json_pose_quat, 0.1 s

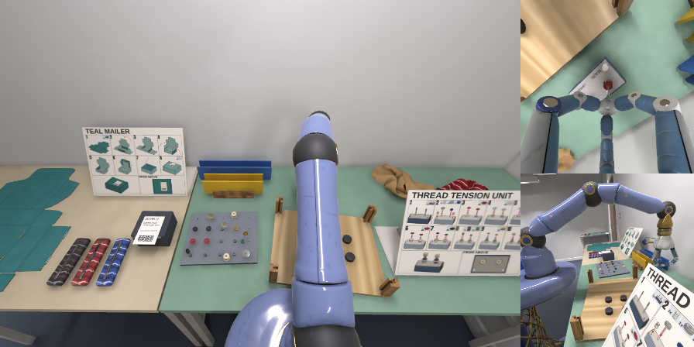R 598 -273 127, -1 0 -100, 100 -2 -1, 23, tips 0 -19 132, 17 10 132, -18 9 133. Base. Camera 18 125 788, 69 -22 -69, -31 -95 0
{"arm": {"position": [0.598, -0.273, 0.127], "rotation": [0.004, -0.715, -0.699, 0.006], "gripper": 0.023, "thumb": [0.000, -0.019, 0.132], "index": [0.017, 0.010, 0.132], "middle": [-0.018, 0.009, 0.133]}, "base": [0.000, 0.000, 0.000]}

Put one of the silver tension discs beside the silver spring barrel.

{"arm": {"position": [0.599, -0.272, 0.127], "gripper": 0.008, "thumb": [0.000, -0.017, 0.131], "index": [0.012, 0.008, 0.130], "middle": [-0.012, 0.007, 0.130]}}
